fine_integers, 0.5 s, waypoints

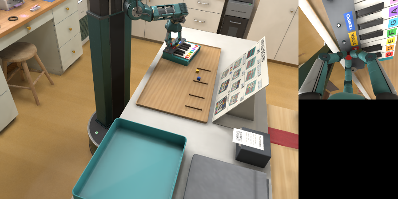R 127 257 855, 0 1 -100, 85 -53 -1, 10, tips 0 -12 150, 12 7 151, -13 8 151. Base. Camera 888 -881 1575, -47 60 -65, 75 66 7
12670,25712,85484,-27406,-15110,-33,1041,0,-1209,15028,1163,671,15078,-1299,750,15059,0,0,0

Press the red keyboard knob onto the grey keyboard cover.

12588,25699,85786,-27436,-15141,46,2654,0,1396,13300,-2233,-1326,12190,2181,-1238,12111,-6,0,4
